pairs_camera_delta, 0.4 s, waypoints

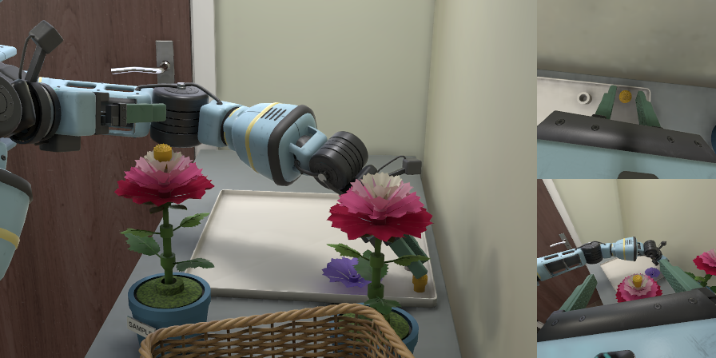R -183 -85 987, 56 -9 83, 83 10 -55, 110. L 237 132 1264, 62 77 15, -21 35 -91, 35. Camera 619, 0 -94 -35

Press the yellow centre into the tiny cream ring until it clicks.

R: position x=+0 y=+0 z=+0 | L: position x=+2 y=+14 z=+4 rotation rx=+0.0 ry=+0.0 rz=+0.0
